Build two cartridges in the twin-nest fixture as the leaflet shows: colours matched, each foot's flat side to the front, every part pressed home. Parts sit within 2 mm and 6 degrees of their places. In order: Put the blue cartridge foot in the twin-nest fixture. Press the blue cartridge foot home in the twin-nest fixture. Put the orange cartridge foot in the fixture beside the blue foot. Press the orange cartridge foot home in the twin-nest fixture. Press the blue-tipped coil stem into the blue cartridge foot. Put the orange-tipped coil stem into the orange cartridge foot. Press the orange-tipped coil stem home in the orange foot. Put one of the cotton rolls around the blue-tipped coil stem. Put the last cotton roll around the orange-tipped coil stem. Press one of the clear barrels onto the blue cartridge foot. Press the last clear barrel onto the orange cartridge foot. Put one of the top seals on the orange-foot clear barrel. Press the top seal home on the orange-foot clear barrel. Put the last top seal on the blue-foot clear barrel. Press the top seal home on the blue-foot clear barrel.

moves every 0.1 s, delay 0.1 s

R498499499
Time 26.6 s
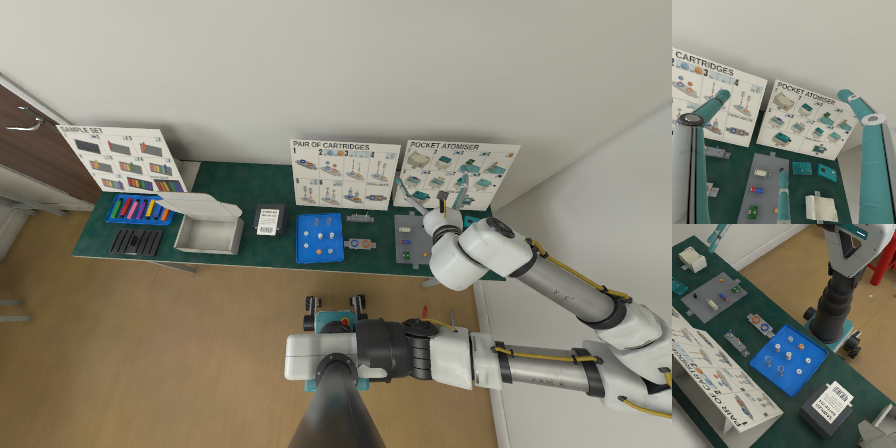C569 R567644331516552584596511475175t500404700i583548700m417548700e630604222

B500504500
B500513500
B500525500
B500537500
B500548500
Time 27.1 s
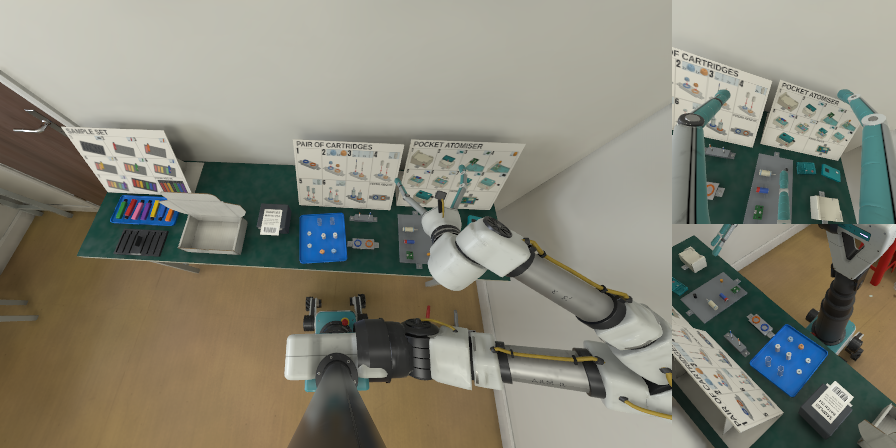C569 R564644330515552584596512475175t500404700i583548700m417548700e627603222

R493497499 B500556500
B500561500
B500563500
B500562501
B500559501
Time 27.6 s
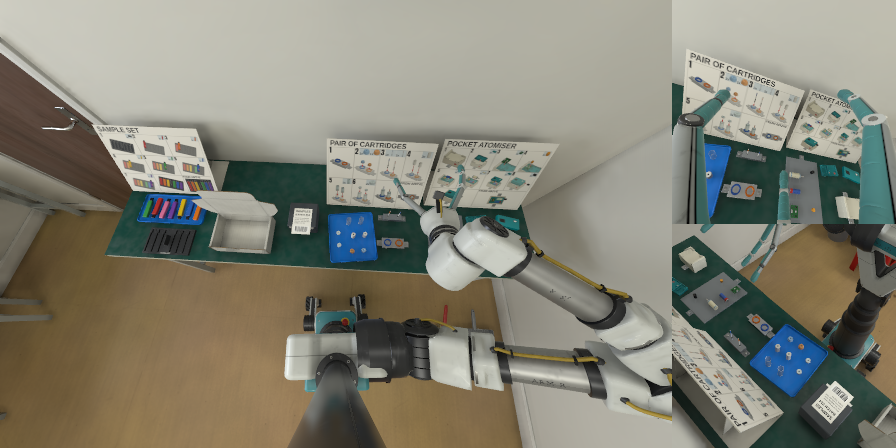C569 R565644330516552584596511475175t500404700i583548700m417548700e631601223

B500555500
B500548500
B500538500
B500526500
B500514500
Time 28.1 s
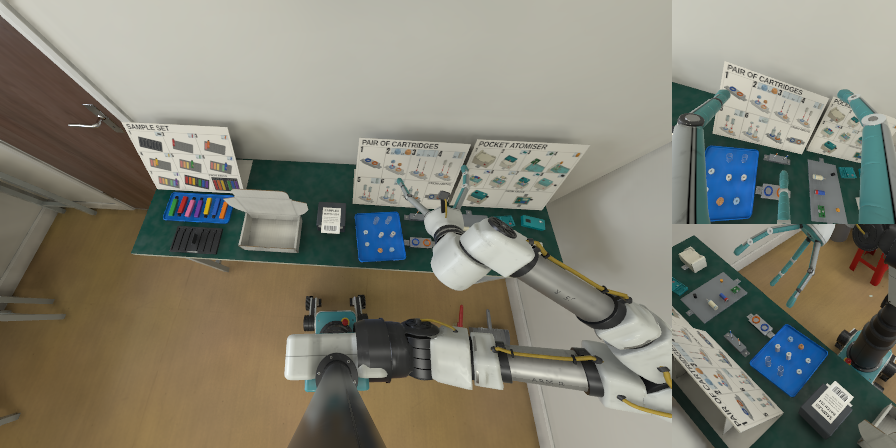C569 R569643331516552584596511475175t500404700i583548700m417548700e635606223

hold
hold
hold
hold
hold
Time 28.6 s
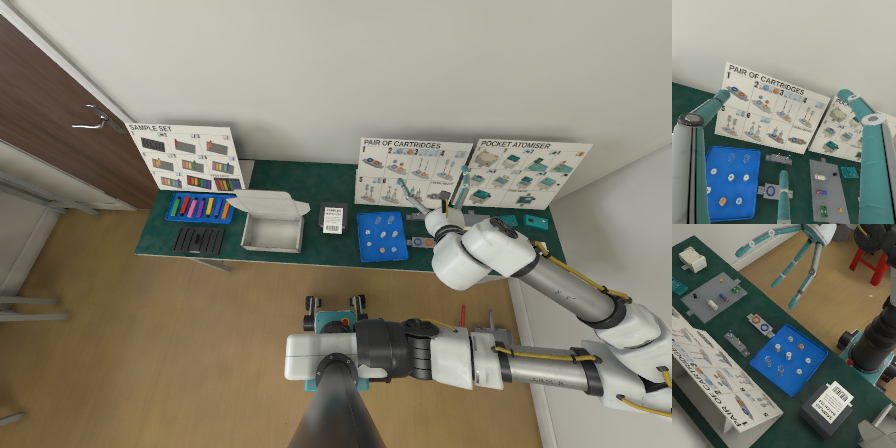C569 R568644331516552584596512475175t500404700i583548700m417548700e631606222

hold
R495501497498502502500t500505500i495497500m505497500 B500500500
R496504494495503506500t500511500i491495500m509495500
R496510490492505509500t500512500i490494500m510494500
R495516487491506511500t500511500i491495500m509495500
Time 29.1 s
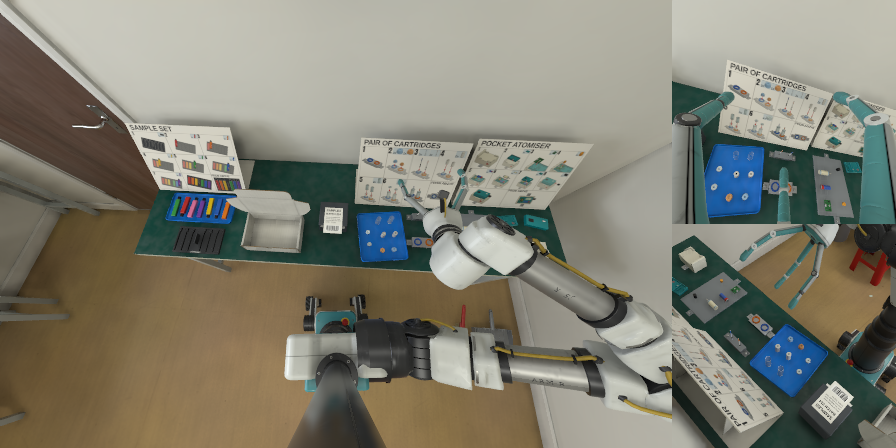C569 R567645329516556582595515472162t500413700i576544700m424544700e630604223

R493523484489508512500t500511500i490495500m510495500
R492528483488509513500t500511500i491495500m509495500
R492531483487511514500t500511500i491494500m509494500
R492533483487511513500t500511500i491494500m509494500
R493535484486511513500t500511500i490494500m510494500
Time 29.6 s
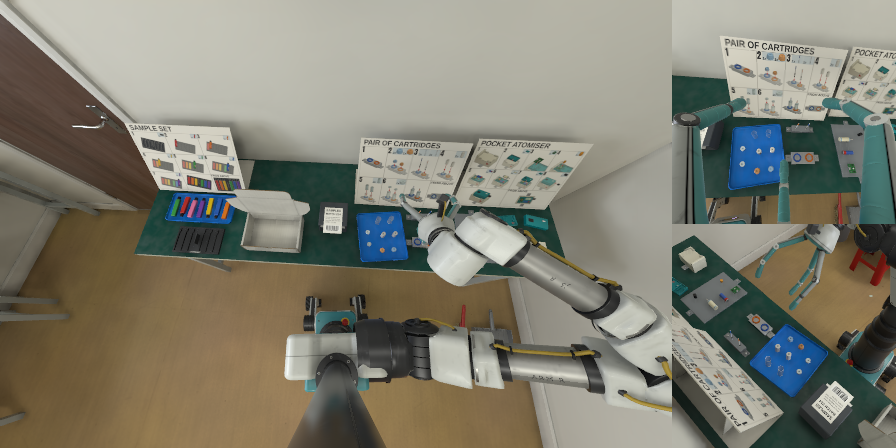C569 R564658322513572568586527456127t500431700i561535700m439535700e629603225

R493535485486511512500t500511500i490495500m510495500
R494536487486512512500t500511500i490495500m510495500
R494536488486513511500t500511500i490494500m510494500
R494537489487513510500t500512500i490494500m510494500
R495537490486514510500t500512500i490494500m510494500
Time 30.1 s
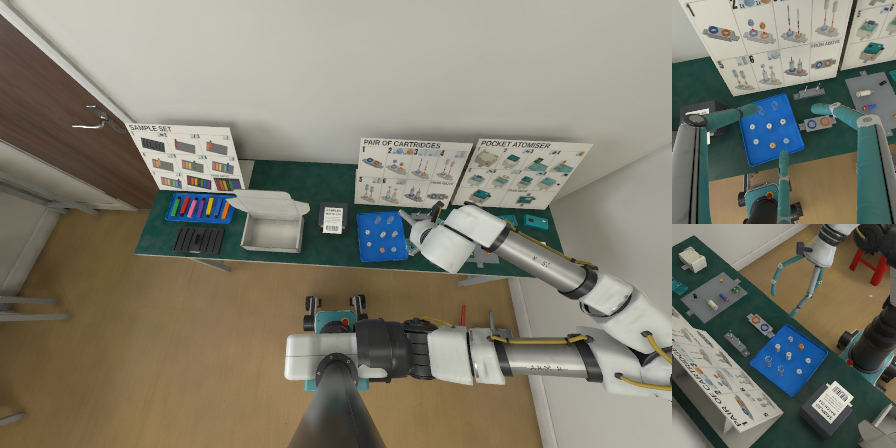C569 R561676314509587549570529435090t500450700i545526700m455526700e628601231

R496538492486514509500t500512500i490494500m510494500
R496538493486514508500t500512500i489494500m511494500
R496539494486514507500t500512500i489494500m511494500
R497539496486514507500t500513500i489494500m511494500
R497539497486515507500t500506500i489494500m511494500
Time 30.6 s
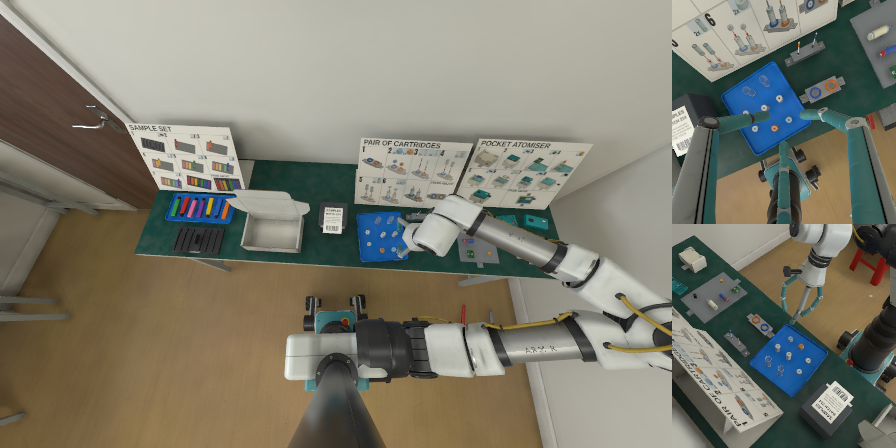C569 R560695310506596527550520416051t500470700i528516700m472516700e626599241

R498537498486515506500t500506500i495497500m505497500
R499533499487514505500t500501500
R499527500489512503500t500509498i491495497m509495497
R499519501491510503500t500502500i498499500m502499500
R499512500493508502500t500507498i492495498m508495498
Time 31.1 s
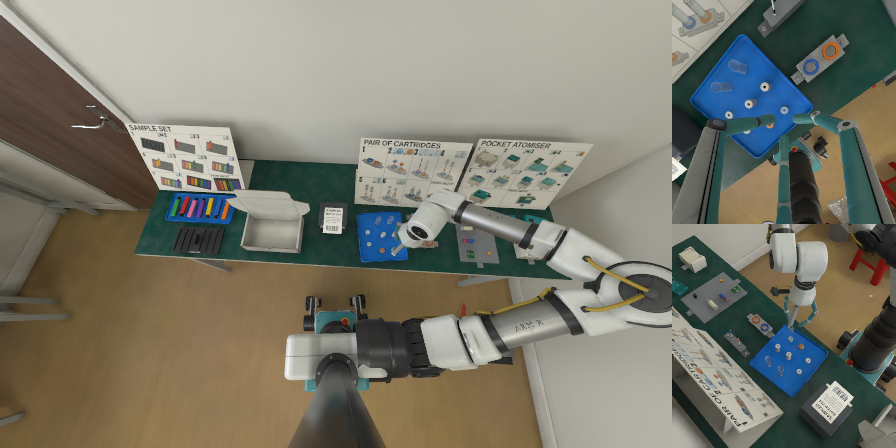C569 R559711308502600506529505404025t500481699i516510698m484510698e623600255

R499506500495505501500t500497501i503501501m497501501
hold
hold
hold
hold
hold
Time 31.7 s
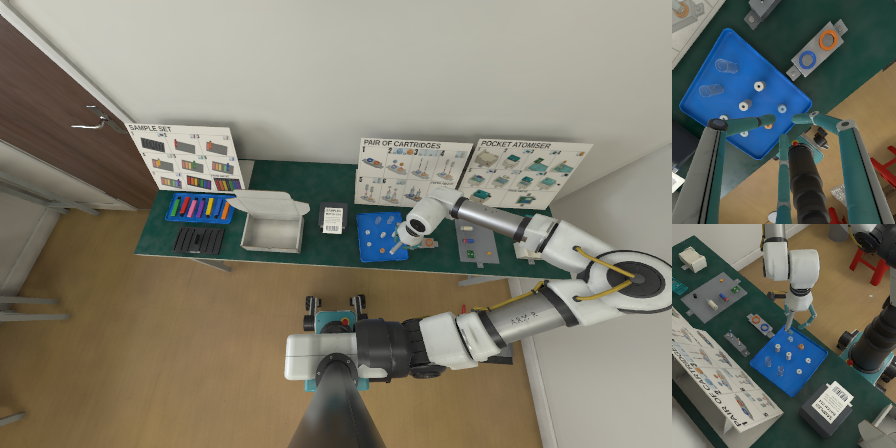C569 R559713308501600500523500403029t500479700i518510699m482510699e622601259

hold
R498497498
hold
hold
R499499499
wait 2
R500504500
R500510502
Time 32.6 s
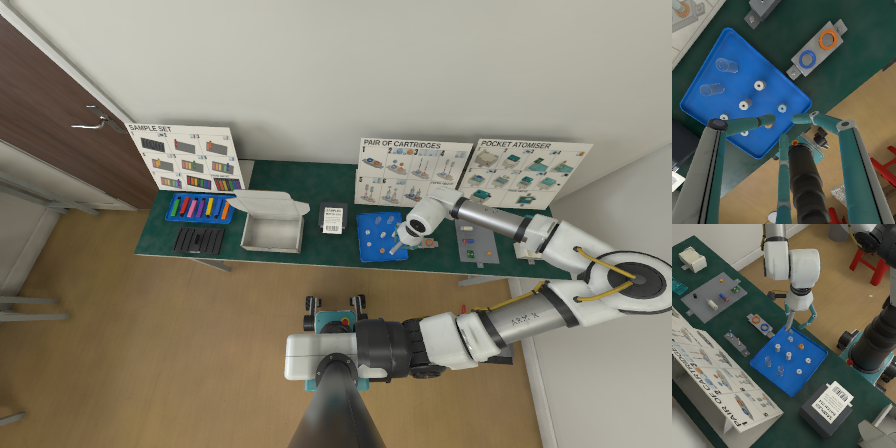C569 R559713308501600500523500403029t500479700i518510699m482510699e622601259

R501518503
R501523504
R501527502501501501500
R500529502
R500527501e502514514
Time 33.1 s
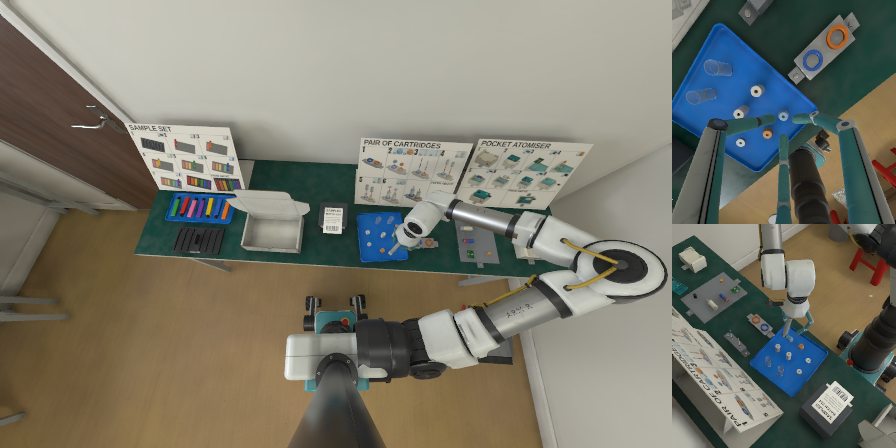C569 R560723309500600500523500403029t500479700i518510699m482510699e621603264

R499522500e500512513
R499515499
R499509499
R499504499
hold
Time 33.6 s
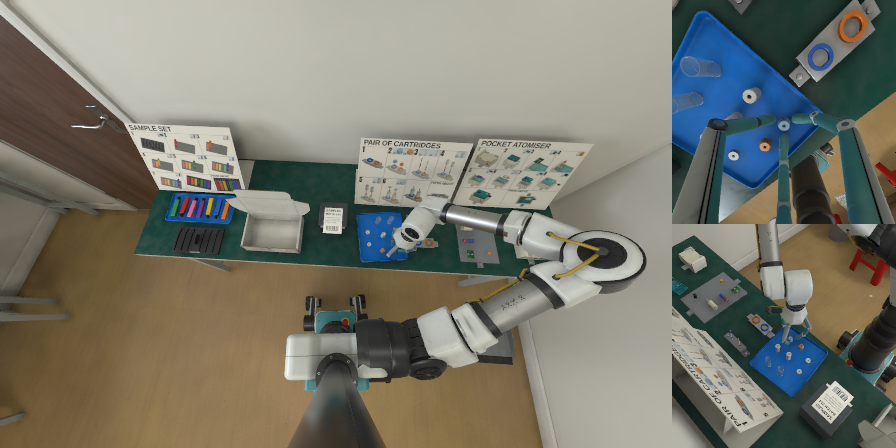C569 R560731309500600500523500403029t500479700i518510699m482510699e620606269

hold
hold
R499499499t500506500i496498500m504498500
R499500499500500499500
Rt500506500i496498500m504498500
Rt500506500i496498500m504498500
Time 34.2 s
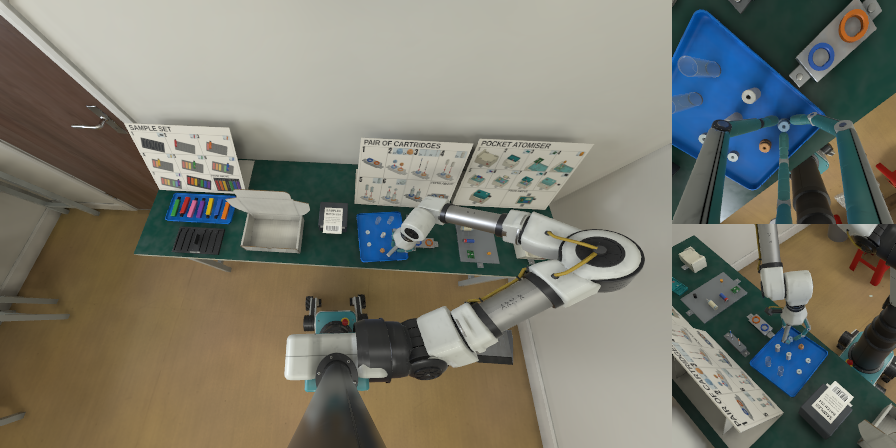C569 R560732309500600500523500403021t500484700i515508699m485508699e620606270

Rt500506500i496498500m504498500
Rt500501499i500500501m499500500
Rt500505498i495497498m505497498
R499499499t500506497i493496497m508496497
R499495499
R500491499500501500500m507496498
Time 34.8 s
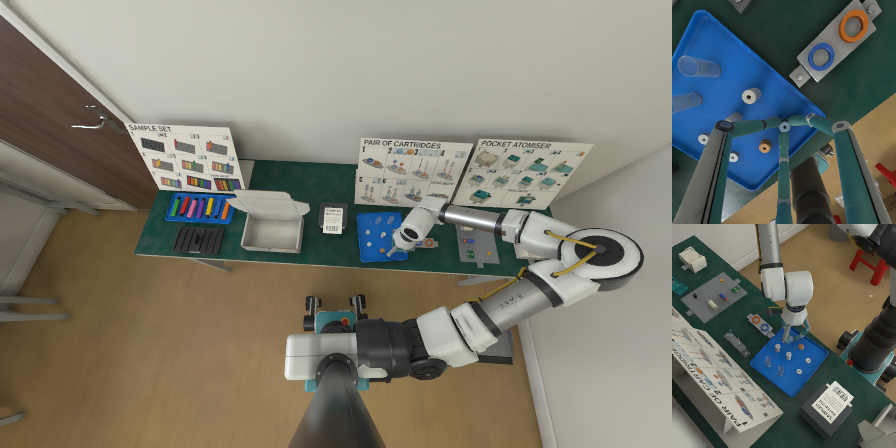C569 R560732309500600500523500403014t500488699i512507699m487508699e619606270

R503486500500505500500t500504499
R508483502500511500500
R519484505500516500500
R530488509500519500500
R539494511500521500500
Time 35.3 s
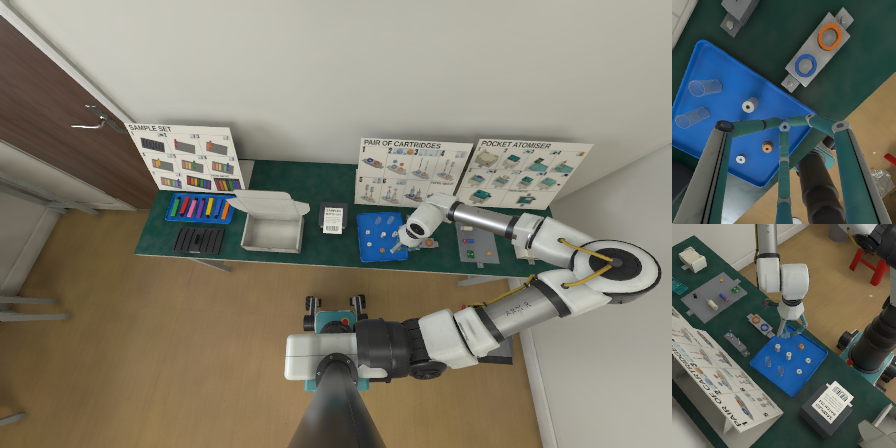C569 R565726311500600500508500400014t500488699i512507699m488507699e622605264

R543498513500521500500
R540500511500520499500
R534500509500519499500
R524500507500516499500
R516500505500513499500
